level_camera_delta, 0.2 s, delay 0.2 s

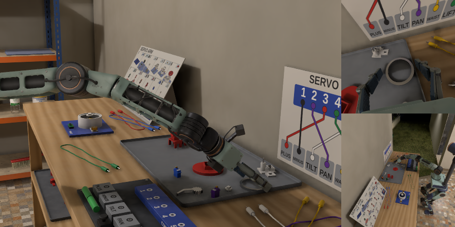R 255 514 1207, 68 65 33, 43 0 -90, 106. Base. Camera 540, 0 25 97, 100 -1 0

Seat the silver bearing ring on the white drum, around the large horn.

R500500500500500500450 B500500500
